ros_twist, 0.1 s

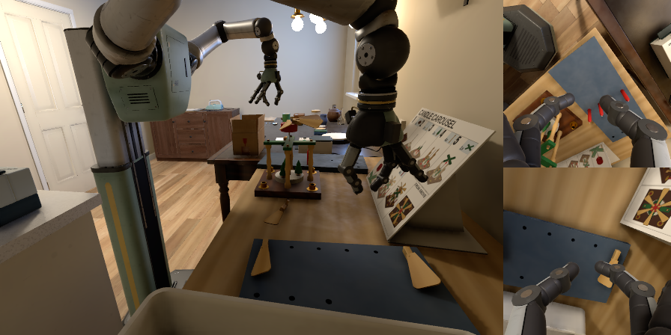R 592 -405 172, 2 7 -100, 98 21 4, 18, tips 0 -19 145, 23 102 129, 0 17 147, -23 100 131. L 446 341 282, 1 0 -100, 83 56 1, 30, tips 0 25 145, 23 -102 129, 0 -23 147, -23 -101 130. Base. Camera 389 -868 371, -4 95 -32, 100 3 -5

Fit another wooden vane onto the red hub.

right_twist: {linear: {x: 0.126, y: -0.121, z: -0.141}, angular: {x: 0.02, y: 0.02, z: -0.78}}
right_gripper: {position: 0.018}
right_thumb: {thumb_x: 0.000, thumb_y: 0.000, thumb_z: 0.000}
right_index: {index_x: 0.000, index_y: 0.000, index_z: 0.000}
right_middle: {middle_x: 0.000, middle_y: 0.000, middle_z: 0.000}
right_ring: {ring_x: 0.000, ring_y: 0.000, ring_z: 0.000}
left_twist: {linear: {x: -0.002, y: -0.005, z: 0.003}, angular: {x: 0.00, y: 0.00, z: 0.00}}
left_gripper: {position: 0.030}
left_thumb: {thumb_x: 0.000, thumb_y: 0.000, thumb_z: 0.000}
left_index: {index_x: 0.000, index_y: 0.000, index_z: 0.000}
left_middle: {middle_x: 0.000, middle_y: 0.000, middle_z: 0.000}
left_ring: {ring_x: 0.000, ring_y: 0.000, ring_z: 0.000}
cmd_vel: {linear: {x: 0.000, y: 0.000}, angular: {z: 0.00}}
